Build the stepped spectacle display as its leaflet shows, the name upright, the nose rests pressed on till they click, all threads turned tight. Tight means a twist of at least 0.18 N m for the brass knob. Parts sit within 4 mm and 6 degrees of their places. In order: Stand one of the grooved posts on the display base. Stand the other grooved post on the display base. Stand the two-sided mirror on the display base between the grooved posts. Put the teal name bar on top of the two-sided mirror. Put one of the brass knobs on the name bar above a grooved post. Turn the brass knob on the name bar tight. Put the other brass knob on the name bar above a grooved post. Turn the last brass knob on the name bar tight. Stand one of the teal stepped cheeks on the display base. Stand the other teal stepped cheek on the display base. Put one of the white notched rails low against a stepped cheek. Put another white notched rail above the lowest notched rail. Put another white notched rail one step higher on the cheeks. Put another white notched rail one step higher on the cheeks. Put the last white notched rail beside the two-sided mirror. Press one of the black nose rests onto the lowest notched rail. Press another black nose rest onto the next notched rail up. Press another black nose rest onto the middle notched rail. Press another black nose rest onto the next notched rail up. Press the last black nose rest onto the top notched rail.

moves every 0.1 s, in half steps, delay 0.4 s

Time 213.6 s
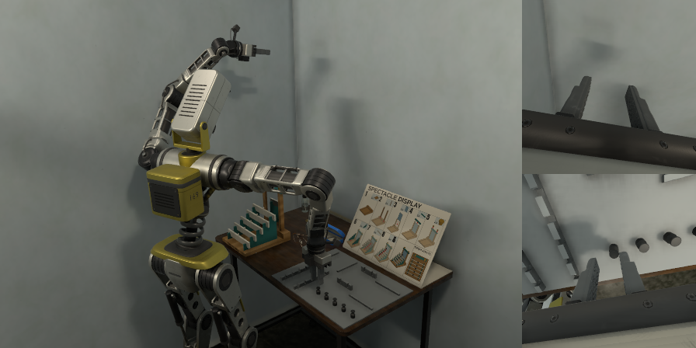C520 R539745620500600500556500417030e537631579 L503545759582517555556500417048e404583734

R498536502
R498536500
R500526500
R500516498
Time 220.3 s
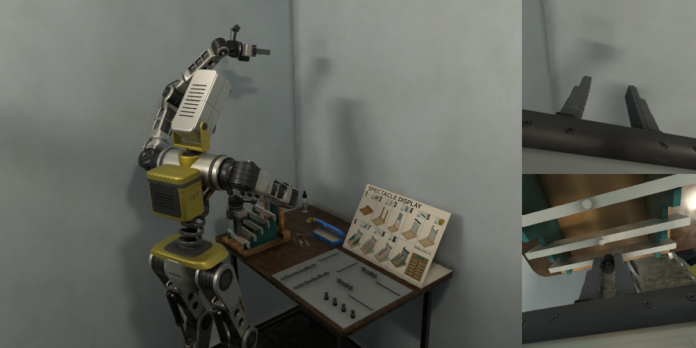C520 R461740721500600500557500418015e516678675 L502545759582517555556500417048e404583734

hold
R500502500
R500504500500500500513
hold
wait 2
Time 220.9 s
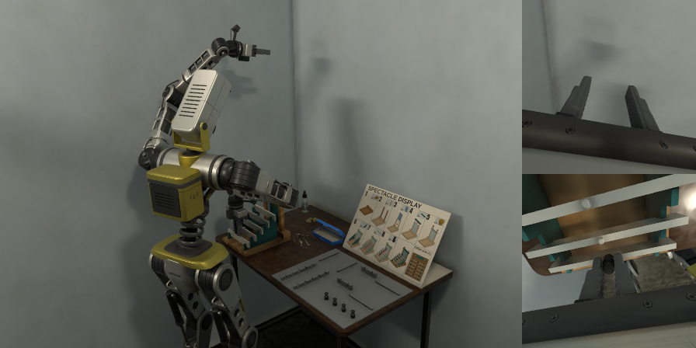C520 R461740721500600499557500418015e516678675 L502545759582517555556500417048e404583734

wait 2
R500482500
R502458498
R510434491
R517424479
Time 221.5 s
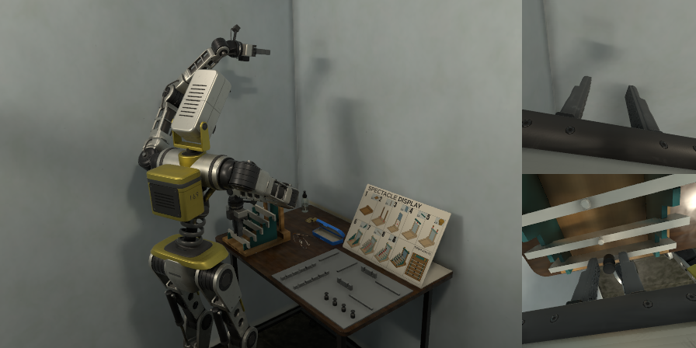C520 R461740721500600499557500418028e516679675 L502545759582517555556500417048e404583734

R537448452e550478473
R558480426
R567502416
R567510416
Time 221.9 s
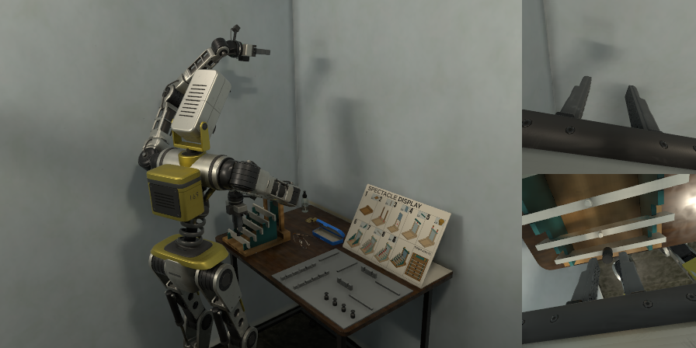C520 R462727718500600500557500418028e520674675 L502545759582517555556500417048e404583734

R565514416
R565516416500500500503
R567518414e550476397
R567516416e544466393
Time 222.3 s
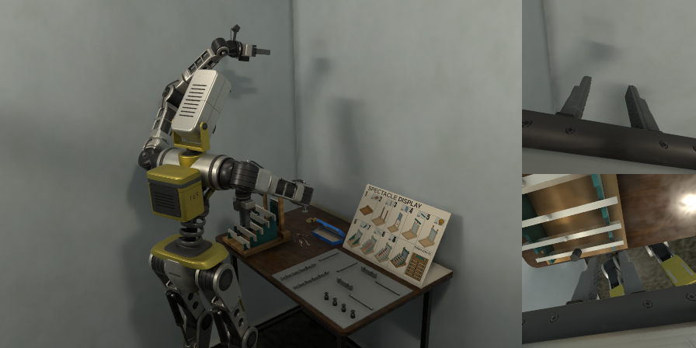C520 R474725703500600500557500418028e535673659 L503545759582517555556500417048e404583734

R565514418
R565514416
R565516416
R565516418
